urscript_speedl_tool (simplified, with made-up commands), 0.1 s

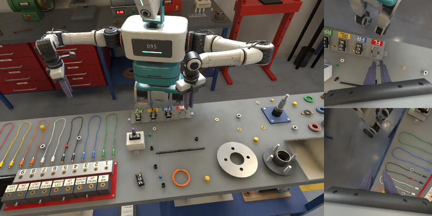R -497 655 737, 0 100 0, 33 0 -94, 34. L 113 699 668, 1 100 -1, 90 -1 44, 15. Base. Camera 797, -2 73 68, 100 3 0

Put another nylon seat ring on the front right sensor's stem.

right: speedl(in_tool([0.000, 0.000, 0.000, 0.00, 0.00, 0.00]), a=5)
right: rq_move(187)
left: speedl(in_tool([0.126, -0.186, -0.027, 0.00, 0.00, 0.00]), a=5)
left: rq_move(255)
set_base([0.000, 0.000, 0.00])
